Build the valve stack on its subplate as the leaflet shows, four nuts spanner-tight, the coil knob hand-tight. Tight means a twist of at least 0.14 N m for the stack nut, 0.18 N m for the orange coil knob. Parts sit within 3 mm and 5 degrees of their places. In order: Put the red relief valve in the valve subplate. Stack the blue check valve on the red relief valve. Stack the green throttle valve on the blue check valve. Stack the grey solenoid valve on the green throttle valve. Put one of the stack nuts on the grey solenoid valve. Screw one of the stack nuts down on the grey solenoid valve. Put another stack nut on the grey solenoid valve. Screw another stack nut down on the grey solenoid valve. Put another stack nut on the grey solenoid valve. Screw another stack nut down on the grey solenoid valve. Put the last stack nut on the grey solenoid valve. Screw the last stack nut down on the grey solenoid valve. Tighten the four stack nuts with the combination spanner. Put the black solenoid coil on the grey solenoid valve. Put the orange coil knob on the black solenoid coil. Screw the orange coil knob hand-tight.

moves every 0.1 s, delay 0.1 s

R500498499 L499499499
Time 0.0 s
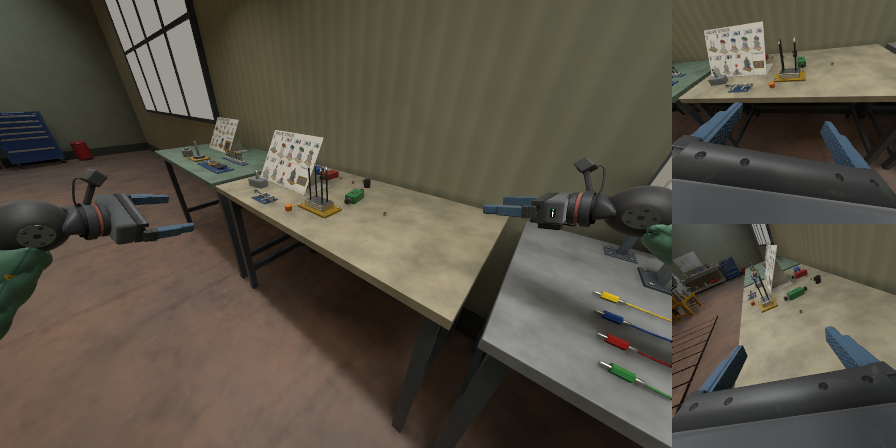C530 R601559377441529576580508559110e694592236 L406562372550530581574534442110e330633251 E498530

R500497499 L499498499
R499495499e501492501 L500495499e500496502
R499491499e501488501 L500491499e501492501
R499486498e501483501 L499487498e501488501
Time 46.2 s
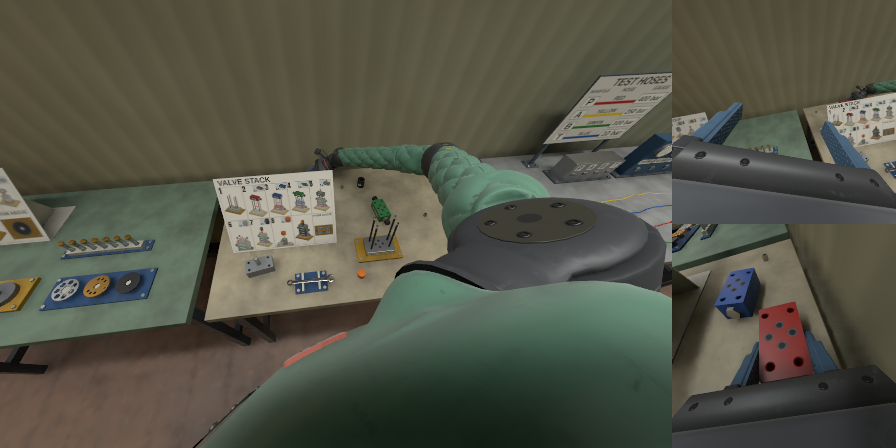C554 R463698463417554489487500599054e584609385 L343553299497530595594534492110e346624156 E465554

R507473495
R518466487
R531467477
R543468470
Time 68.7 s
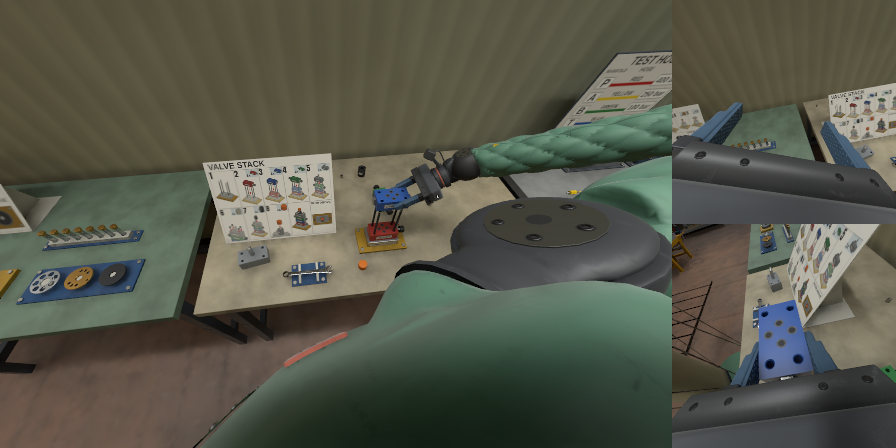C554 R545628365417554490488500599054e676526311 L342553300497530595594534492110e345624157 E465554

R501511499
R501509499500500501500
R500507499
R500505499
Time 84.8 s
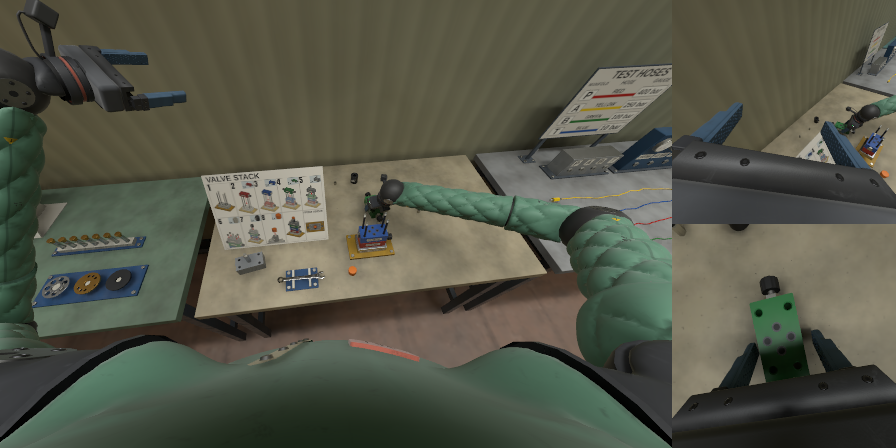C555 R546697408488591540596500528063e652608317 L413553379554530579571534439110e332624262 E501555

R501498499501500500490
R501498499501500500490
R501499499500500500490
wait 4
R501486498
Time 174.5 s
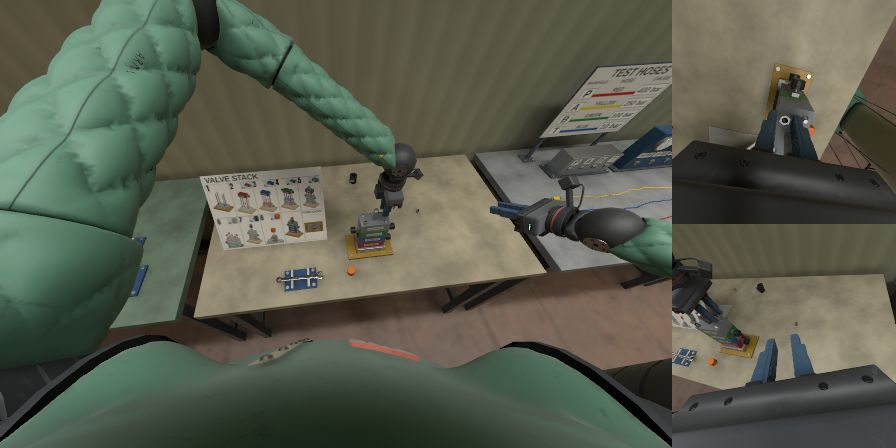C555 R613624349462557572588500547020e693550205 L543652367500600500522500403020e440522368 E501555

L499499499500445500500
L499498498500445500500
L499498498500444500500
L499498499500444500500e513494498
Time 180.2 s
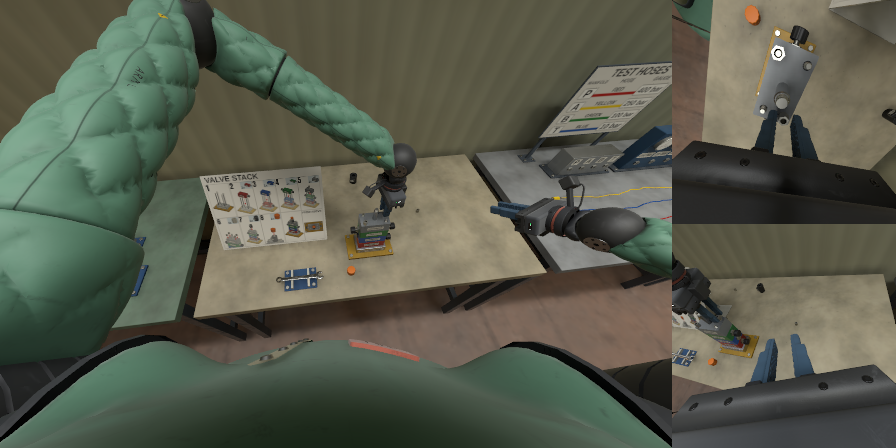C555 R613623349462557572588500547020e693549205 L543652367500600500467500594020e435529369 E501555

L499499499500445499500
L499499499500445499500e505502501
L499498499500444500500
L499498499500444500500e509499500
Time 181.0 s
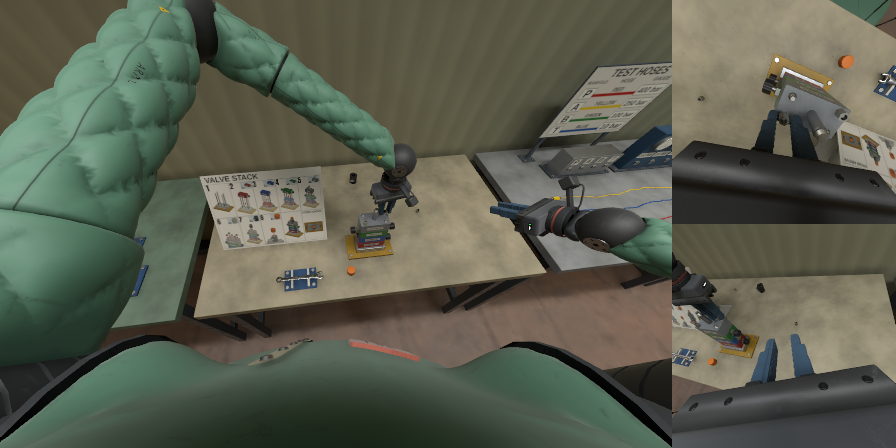C555 R613624349462557572588500547020e693550205 L543653366500600500408500462020e437527369 E501555

L499498499501445500500
L499498499500444499500e507499500
L499499499500445499500
L499499499500445500500
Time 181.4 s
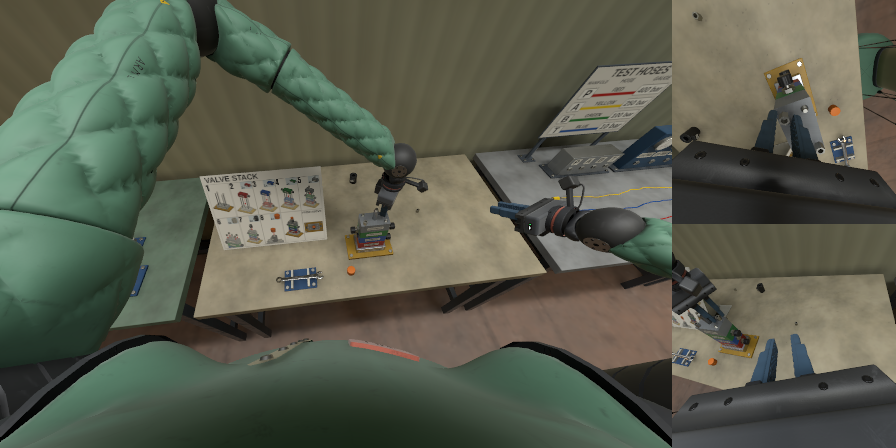C555 R613624349462557572588500547020e693550205 L543652367500600500464500407020e439525368 E501555

L498499499500444500500e508500500
L499498499500444500500
L499498499500444500500e510496499
L499499498501445500500
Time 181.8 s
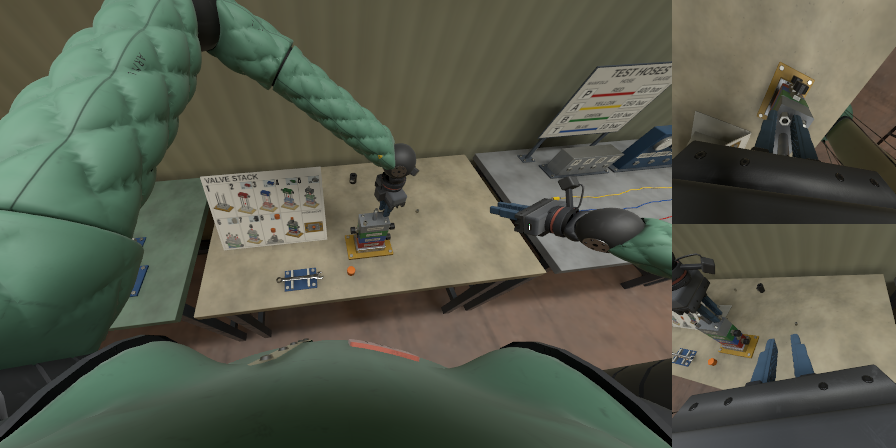C555 R613624349462557572588500547020e693550205 L543653366500600500542500409020e440522368 E501555

L499498499501443500500
L499498499500444500500e511497499
L499499499500444500500
L499499499500445500500
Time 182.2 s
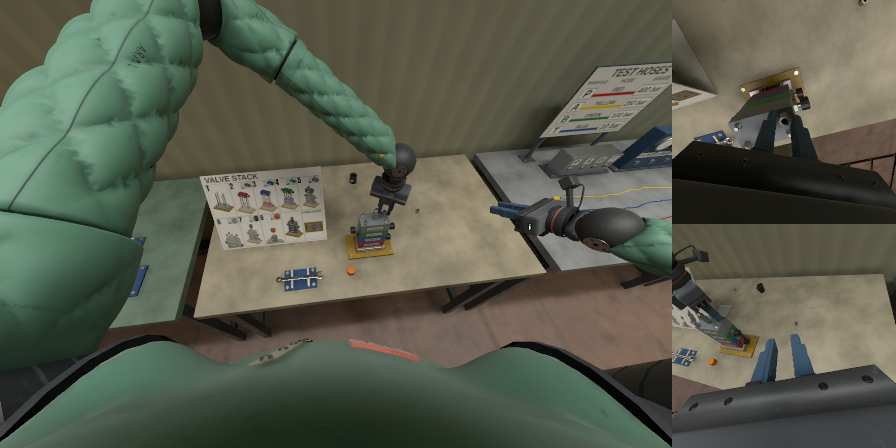C555 R613624349462557572588500547020e693550205 L543652367500600500595500470020e443518367 E501555

L498499499500444500500
L499498499500444500500e512494498
L499498498501455500500
L499498499501476500500
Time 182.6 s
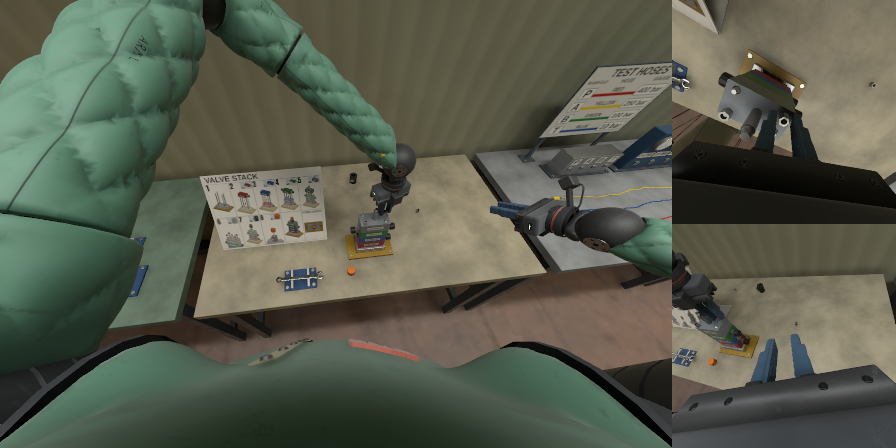C555 R613624349462557572588500547020e693550205 L543652366500600500588500547020e446515366 E501555

hold
hold
hold
L499499499500500500480
hold
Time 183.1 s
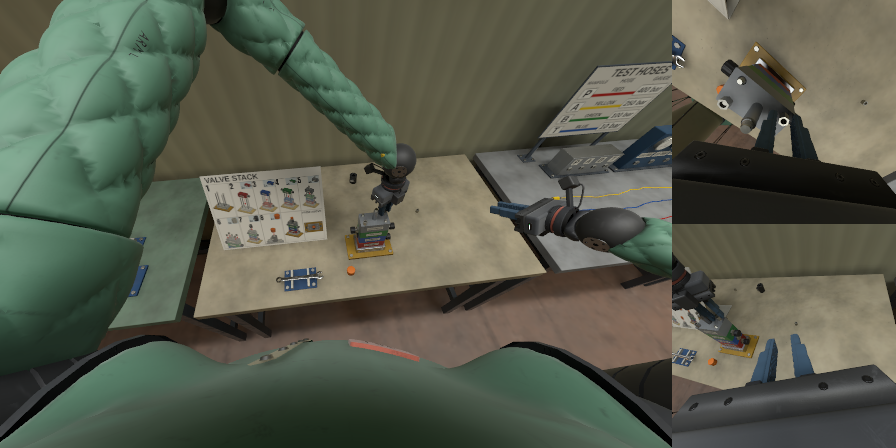C555 R613624349462557572588500547020e693550205 L543652367500600500582500558020e448513366 E501555

hold
hold
L499498498500503500500
L499498498500508500500
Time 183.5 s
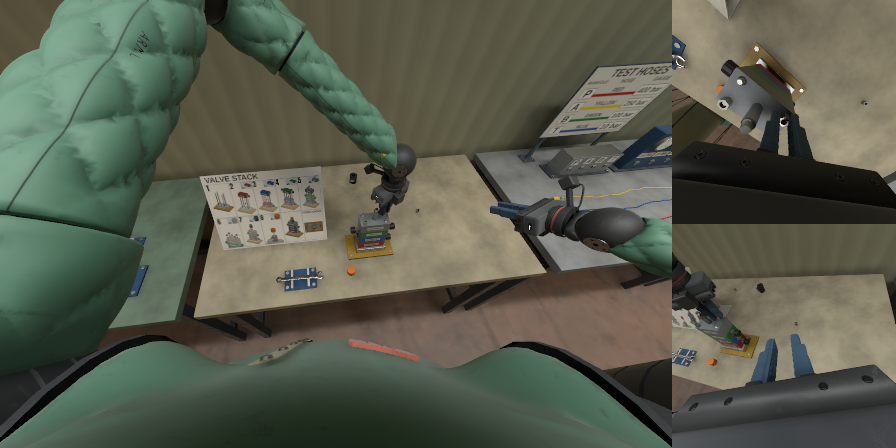C555 R613624349462557572588500547020e693550205 L543653367500600500582500558012e448513365 E501555

L499498498500519499500
L499498498500537499500
L499498498500550500500
L499498498500555500500e496516504
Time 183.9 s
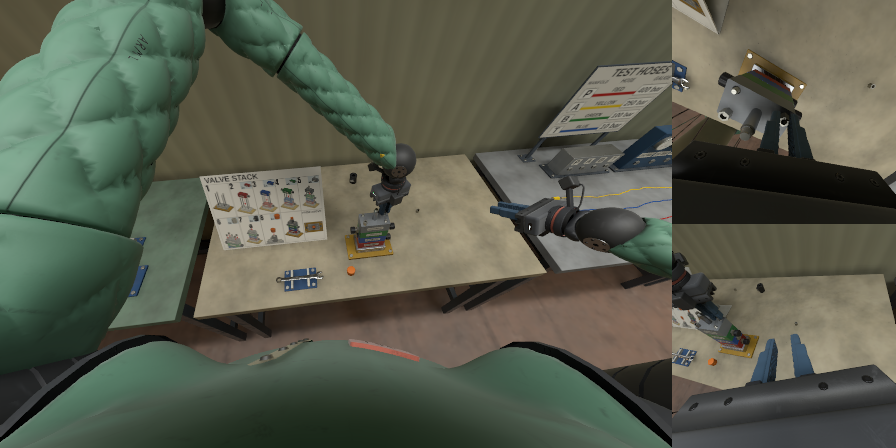C555 R613624348462557572588500547020e693550205 L543653366500600500595500531012e446515366 E501555

L499498498500556500500
L499498498500557500500
L498498498500556500500e497513503
L498498498500556500500
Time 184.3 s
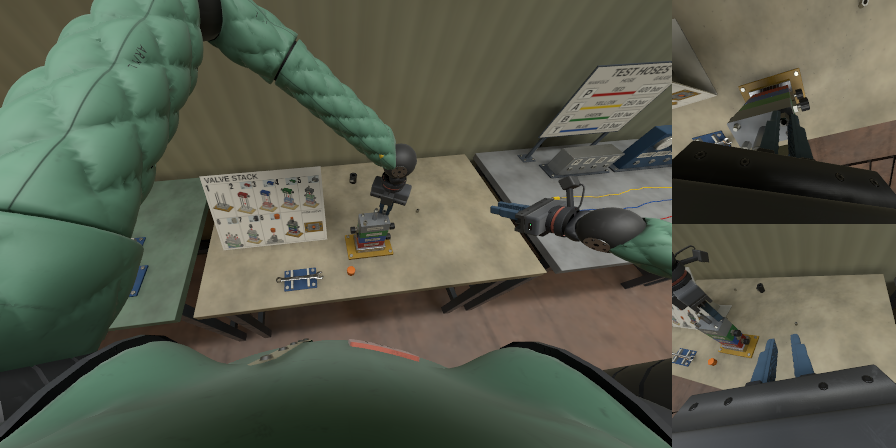C555 R613624348462557572588500547020e693550204 L543652366500600501588500453012e442519367 E501555

L498498498500555500500
L498498499500557500500e497514503
L497498499500556501500
L497498499500556501500
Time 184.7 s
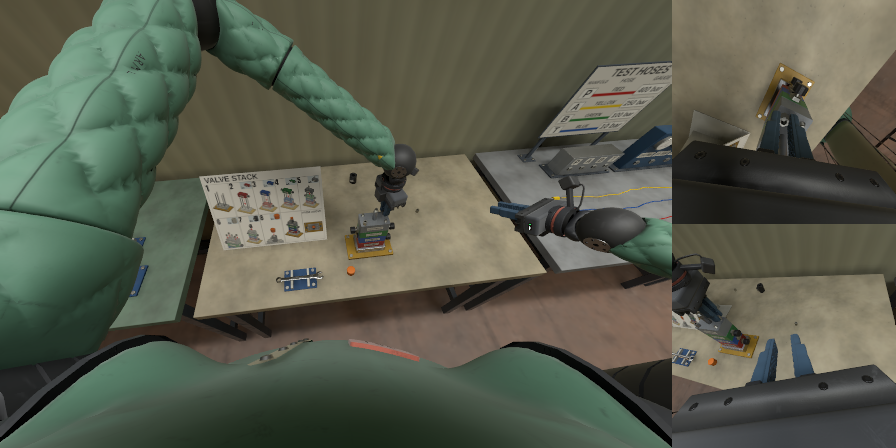C555 R613624348462557572588500547020e693550205 L543653366500600500526500403012e440522368 E501555

L497498499500557501500e500511502
L497498500500557500500
L497498500500556500500e501508501
L497498500500557501500
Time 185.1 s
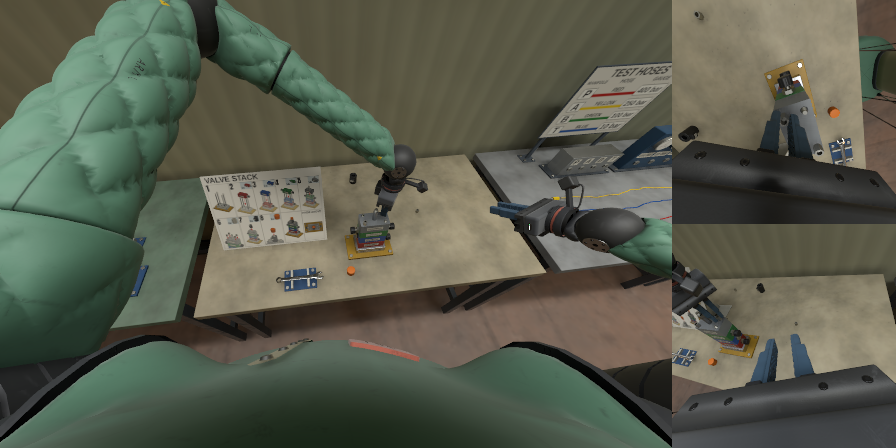C555 R613624349462557572588500547020e693550205 L543653366500600500448500415012e438526369 E501555

L498498500501557501500
L498498500500556501500e501510502
L498498501500555500500
L498498501500556500500e504506501
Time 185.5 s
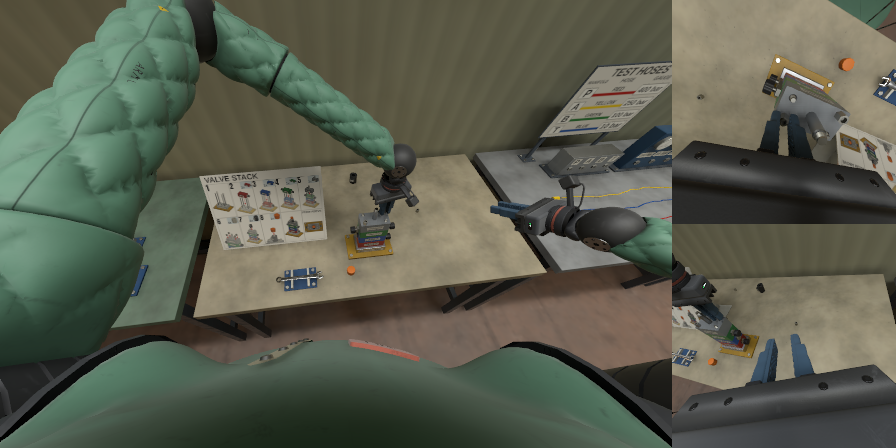C555 R613623349462557572588500547020e693550205 L543653366500600500402500480012e437527369 E501555

L498498501501556500500
L499498501501555500500
L499498501501556500500e503507501
L499498500501557500500
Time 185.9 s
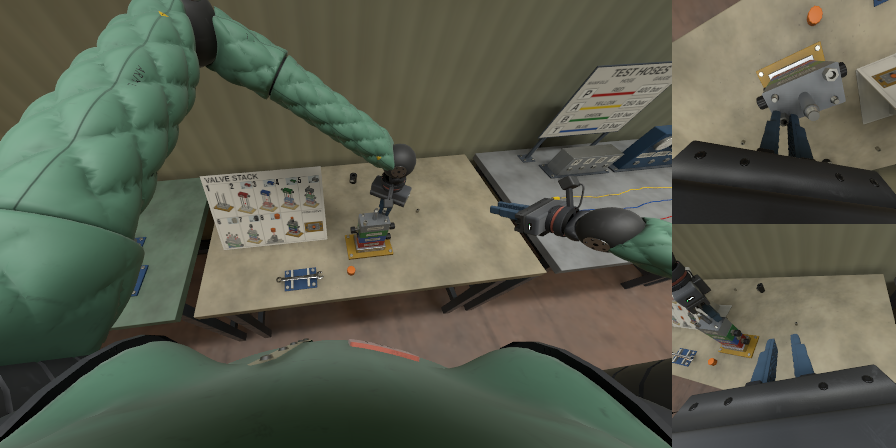C555 R613624349462557572588500547020e693550205 L543653366500600499418500557012e436529369 E501555

L499498500501556500500
L499498500501550500500e503506501
L499498500500529500500
L500498500500509500500
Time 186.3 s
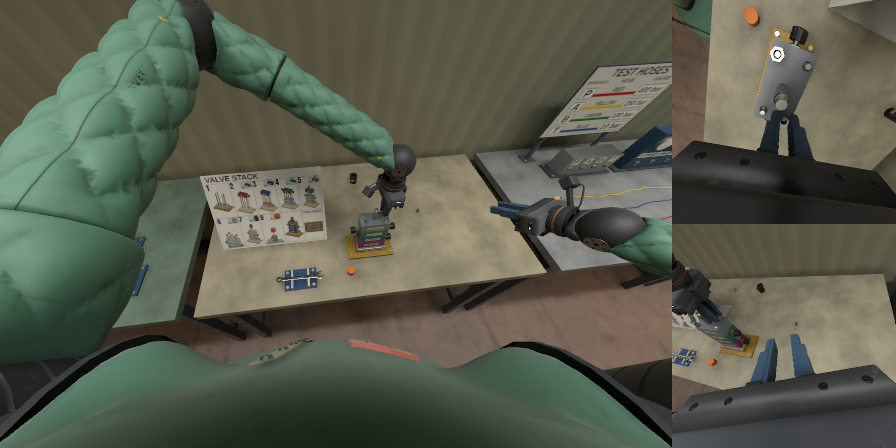C555 R613624349462557572588500547020e693550205 L543653366500600500484500599012e435530369 E501555

hold
hold
L500498500501499499510
L500498500501499499508
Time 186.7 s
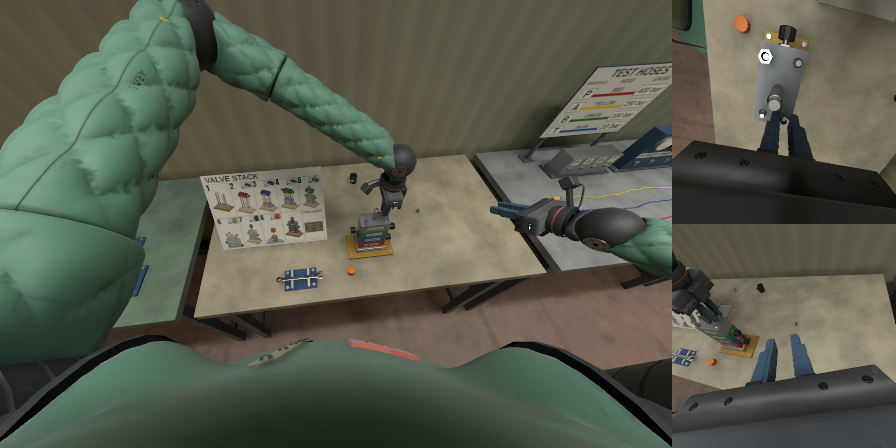C555 R614624349462557572588500547020e693550205 L543653366499600500492500600012e435530369 E501555

hold
L499499499500500500500
L498499499500498500500
L498498499500493500500
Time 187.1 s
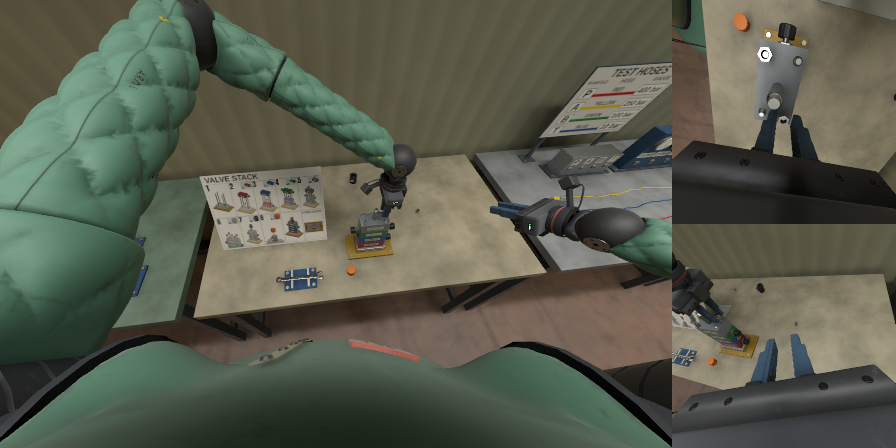C555 R613624349462557572588500547020e693550205 L543653366500600500492500600020e435530369 E501555

L498498499500484500500
L499499498500467500500e507500500
L499499499501451500500
L499498499501444500500
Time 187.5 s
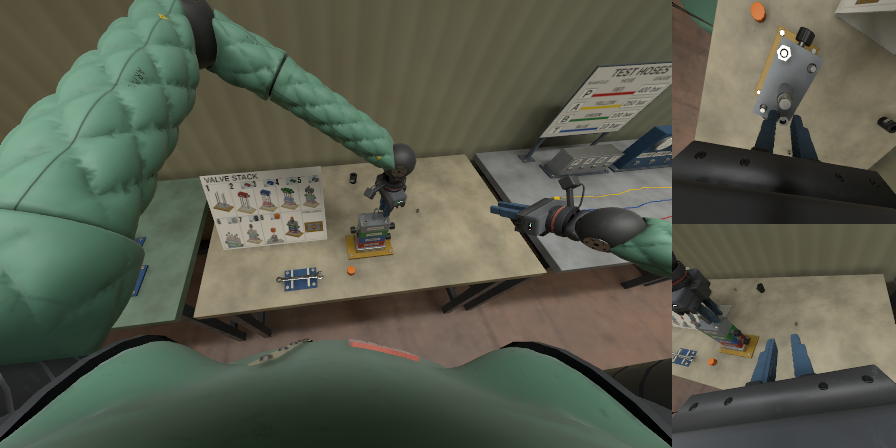C555 R613623349462557572588500547020e693549205 L543652367500600500449500586020e436528369 E501555

L499498498500444499500
L499499498500445499500e504503501
L499499499500445500500
L499499499500445500500e509498500
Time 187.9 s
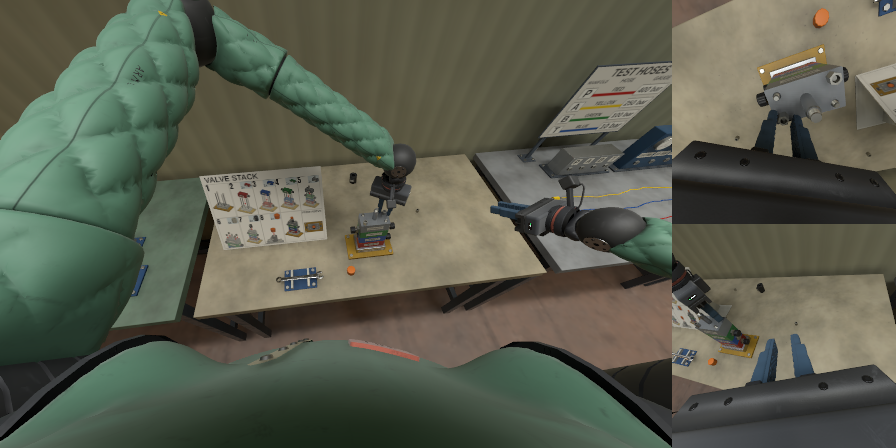C555 R613624349462557572588500547020e693550205 L543653366500600500405500531020e436529369 E501555

L499499499500445500500
L499498499500444499500
L499498499500445499500e506500500
L498499499500444500500
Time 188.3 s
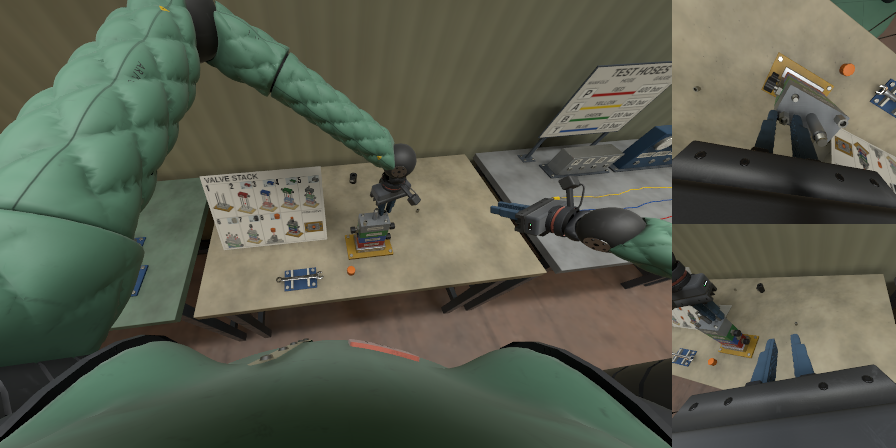C555 R613624349462557572588500547020e693550205 L543653366500600500412500452020e437527369 E501555

L499498499500445500500
L499498499500445500500
L499498499500444500500e508498500
L499499499500445500500
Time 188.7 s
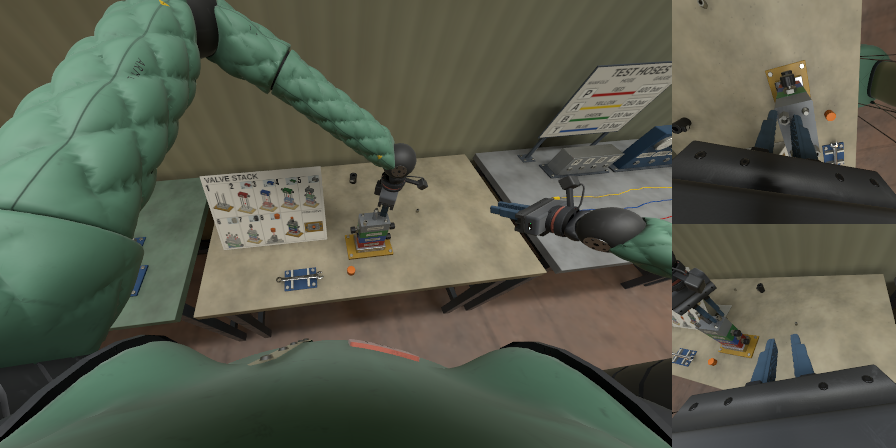C555 R613623349462557572588500547020e693550205 L543653367500600500475500403020e438525369 E501555

L499499499501444500500
L499499498501444500500e510497499
L499498499500445500500
L499498499500445500500
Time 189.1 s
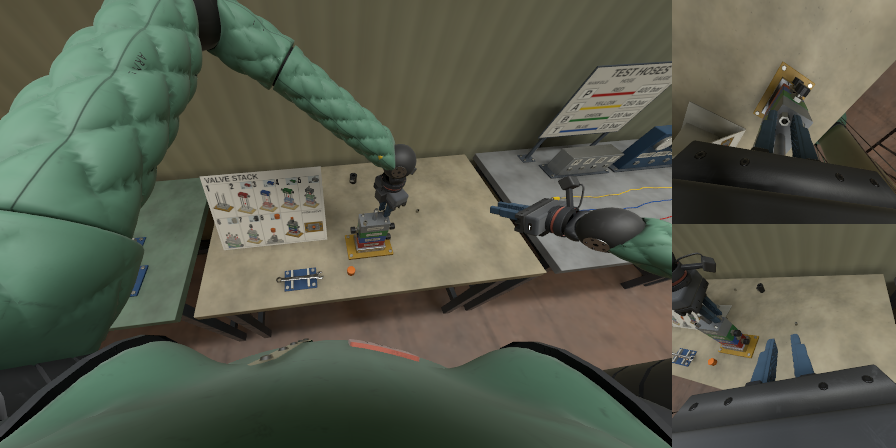C555 R613624349462557572588500547020e693549205 L543653366500600500553500415020e441522368 E501555

L498498499500444500500e510496499
L499499499500443500500
L499499499501445500500
L499499499501446500500
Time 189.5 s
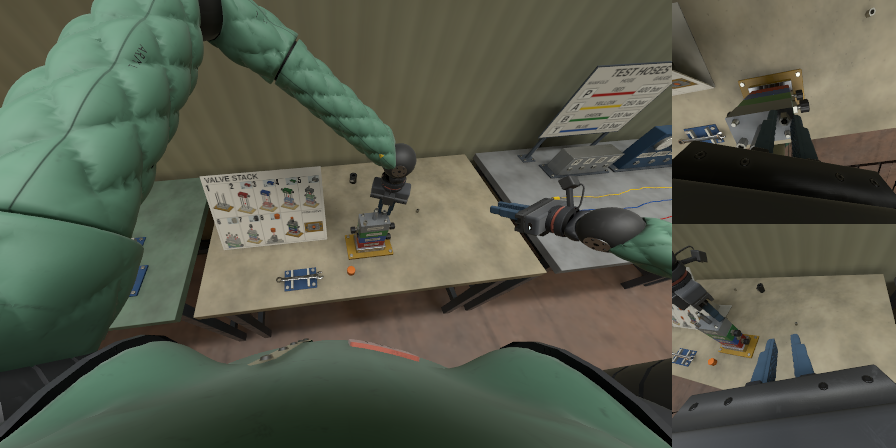C555 R613623349462557572588500547020e693550205 L543653367500600500598500481020e443518367 E501555

L499498499500445500500e511496499
L499498498500449499500
L499498498500467500500
L498499499500488500500
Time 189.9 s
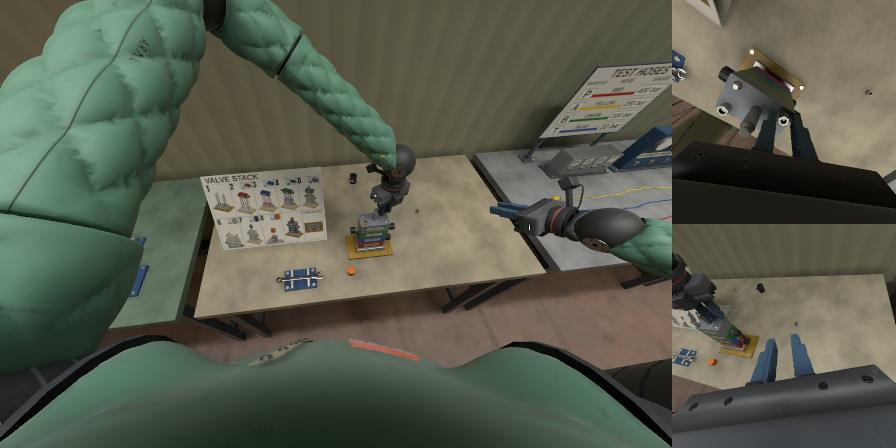C555 R613624349462557572588500547020e693550205 L543653366500600500585500553020e446515366 E501555

L499499500500498500500
hold
L499498499500500500480
hold
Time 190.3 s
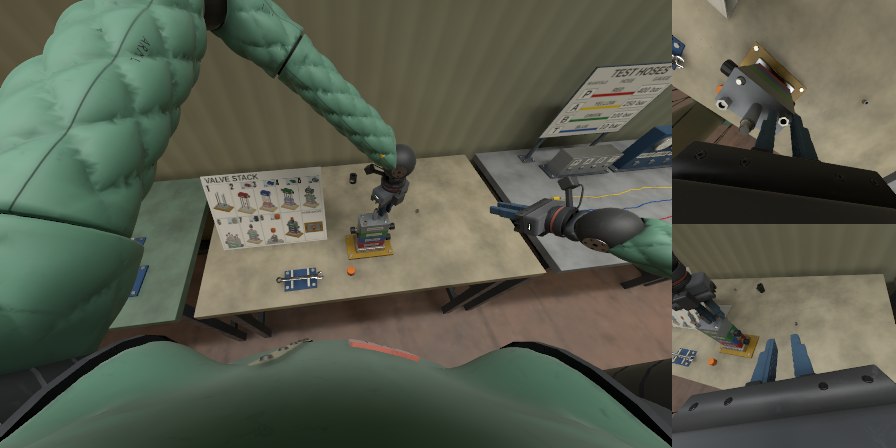C555 R613624349462557572588500547020e693550205 L543653367500600500582500557014e447515366 E501555

hold
hold
L499498499500501500500
L499498499500506500500
L499498499501514500500
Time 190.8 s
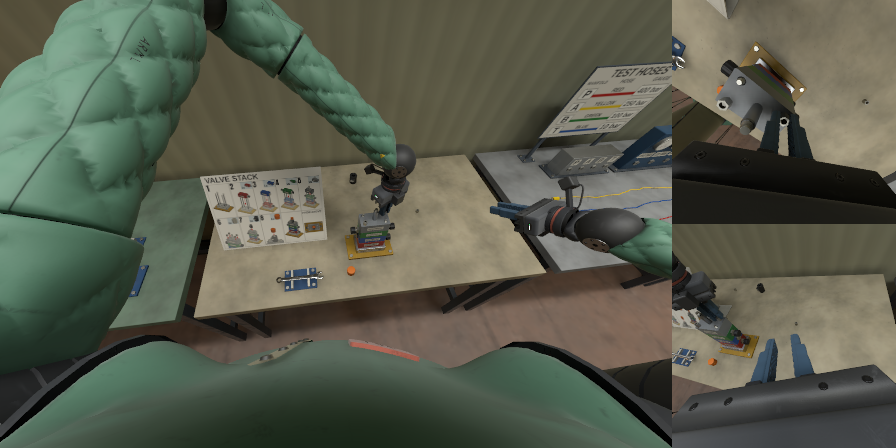C555 R613624349462557572588500547020e693550205 L543653367500600500584500554012e446515366 E501555

L499498499501530500500
L499498499500546500500e497513503
L499499499500554500500
L499499499500555500500
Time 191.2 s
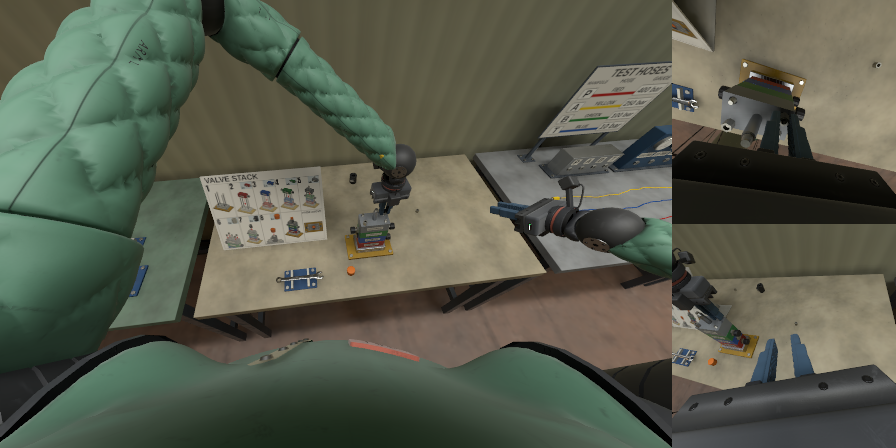C555 R613624349462557572588500547020e693549205 L543653367500600500600500509012e445516367 E501555

L499499499500555500500e498513503
L498499499500557500500
L498499499500555500500
L498499499500556500500e497513503
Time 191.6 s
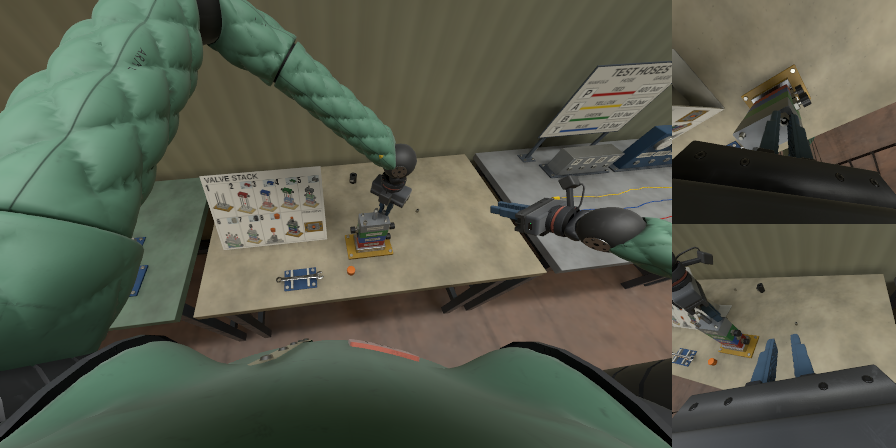C555 R613623349462557572588500547020e693550205 L543653367500600500575500433012e442520368 E501555

L498499499500556500500
L498499499500556500500
L498499499500555500500e500511502
L498499499500555500500
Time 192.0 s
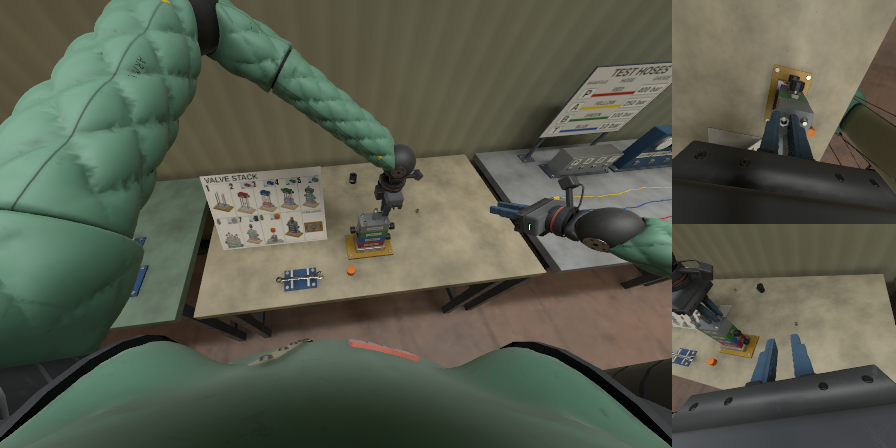C555 R613624349462557572588500547020e693550205 L543653366500600500503500400012e439524368 E501555

L498499499500555501500
L498499500500555501500e501510502
L498499500500556500500
L498499500500555500500e502507501
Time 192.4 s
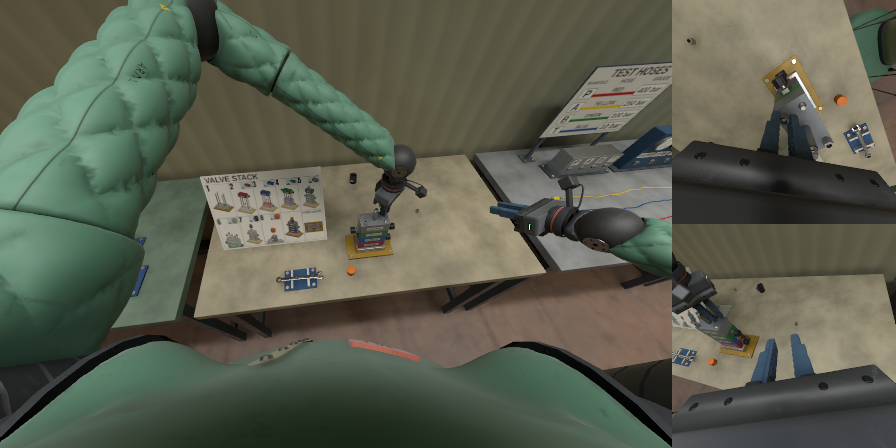C555 R613624349462557572588500547020e693550205 L543653366500600500430500429012e438527369 E501555

L498499500500556500500
L498499500501556500500
L498499500501556500500e504506501
L498499500501556500500
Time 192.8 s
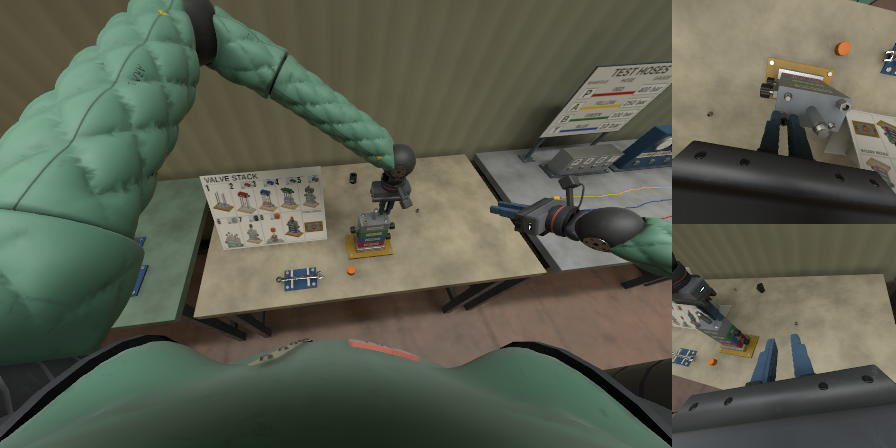C555 R613623349462557572588500547020e693550205 L543653366500600500400500503012e436528369 E501555

L499499500501555500500
L499499500500555500500
L499499500500555500500e504506501
L499499500501557500500
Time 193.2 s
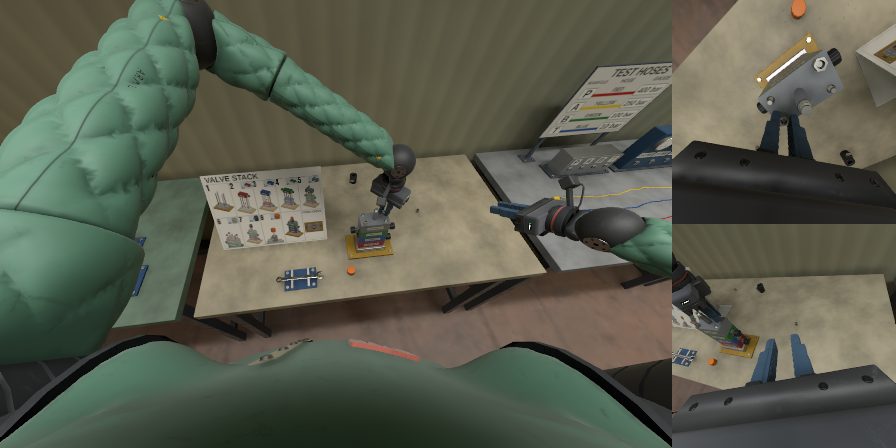C555 R613623349462557572588500547020e693550205 L543653366500600499433501575012e435530369 E501555

L499499500501554500500
L499499500501538500500
hold
L499499500500503500500
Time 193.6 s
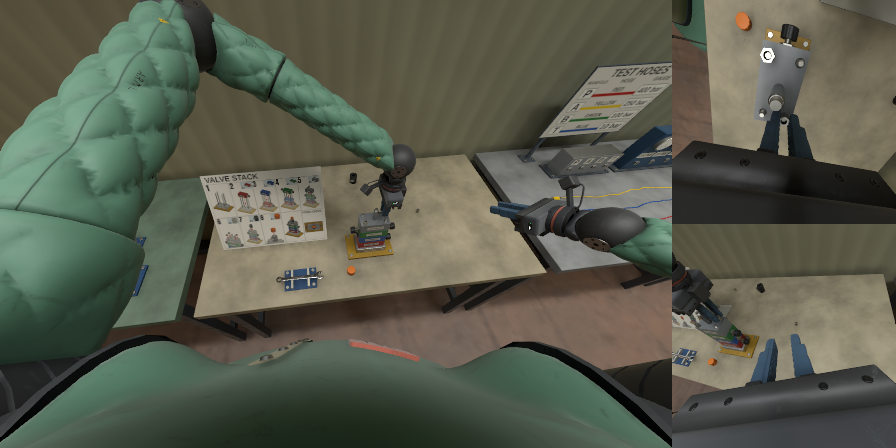C555 R613624349462557572588500547020e693550205 L543653366500600500491500600012e435531370 E501555

hold
hold
L499499500501499500510
L499499500501499500508
hold
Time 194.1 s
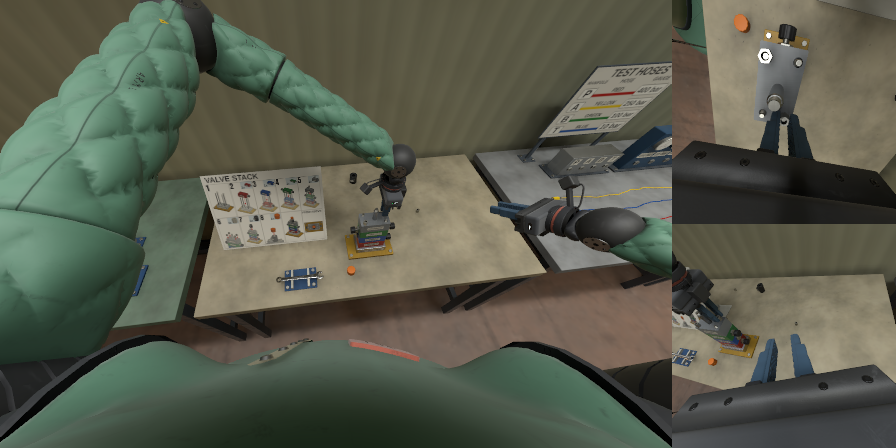C555 R613624349462557572588500547020e693550205 L543653367500600500492500600012e435531370 E501555

hold
L499498498
L499498498500496500500e507500500
L499498498500489500500
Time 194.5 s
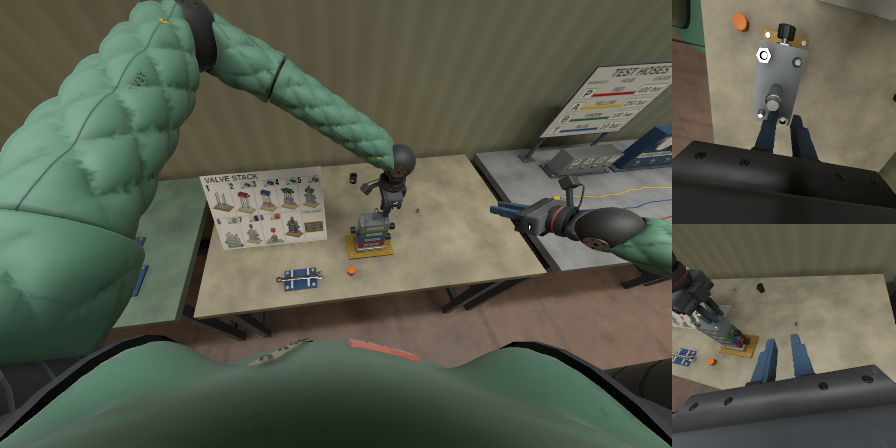C555 R613624349462557572588500547020e693550205 L543653367500600500491500600020e435531369 E501555

L499498499500473500500
L499498499500456500500
L499499499500447500500e506503501
L499499499500445500500
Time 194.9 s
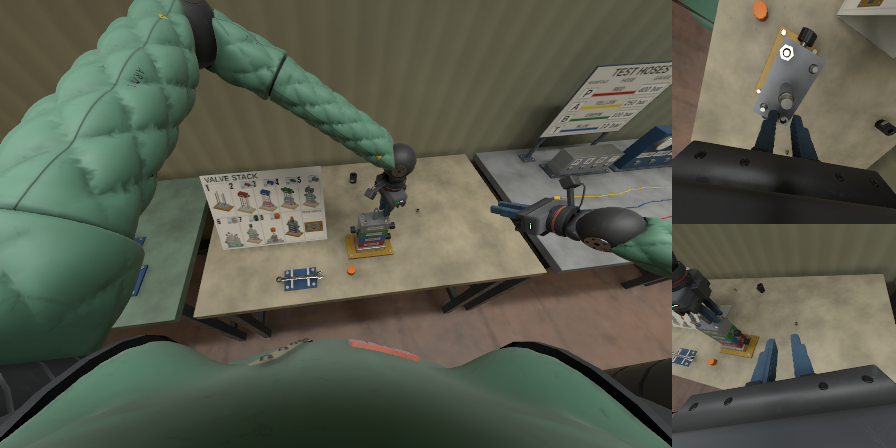C555 R613623349462557572588500547020e693549205 L543653367500600500446500584020e436529369 E501555

L499499499501444499500e508499500
L499499498501445499500
L499498498500445500500
L499498498499444500500e505503501
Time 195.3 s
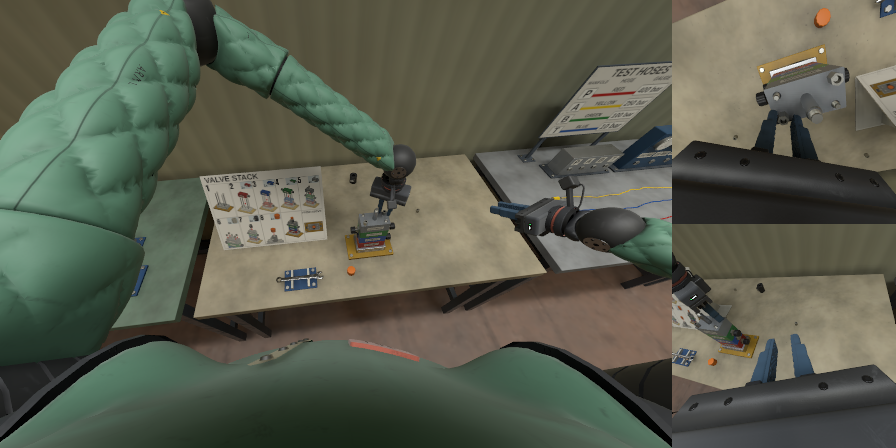C555 R613624349462557572588500547020e693550205 L543653366500600501404500529020e437528369 E501555

L499499499500444500500
L499499500501444500500e507499500
L499499499500445499500
L499498499500445499500e505500500
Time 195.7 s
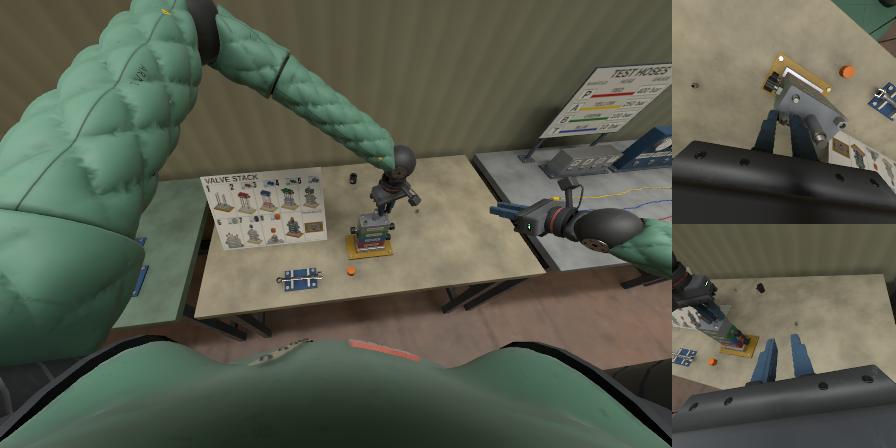C555 R613624349462557572588500547020e693550205 L543654367499600500414500449020e438527369 E501555

L498498499500445500500
L499498499500444500500e509499500
L499499499500444500500
L499498499501443500500e510496499
